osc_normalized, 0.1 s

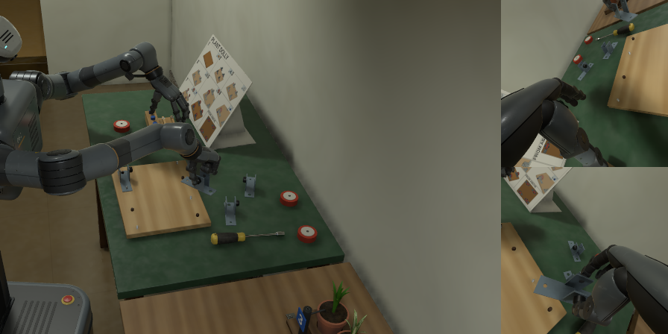R 627 -16 974, 0 1 -100, 74 67 1, 20, tips 14 20 123, 25 69 124, 6 45 63, -14 43 56. L 491 349 957, 1 0 -100, -90 44 0, 96, tips 17 13 122, 29 -106 123, 6 -107 125, -18 -107 121. Base. Camera 644 -1416 2022, 7 81 -58, 100 -2 9

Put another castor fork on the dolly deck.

[0.020, 0.063, -0.082, -0.005, -0.008, -0.220, 0.88, 0.010, 0.004, -0.005, 0.000, 0.000, 0.000, 0.000, 0.000, 0.000, 0.000, 0.000, 0.000, 0.010, 0.043, -0.027, 0.000, -0.003, -0.026, -1.00, 0.000, 0.000, 0.000, 0.000, 0.000, 0.000, 0.000, 0.000, 0.000, 0.000, 0.000, 0.000, 0.000, 0.000, 0.000]
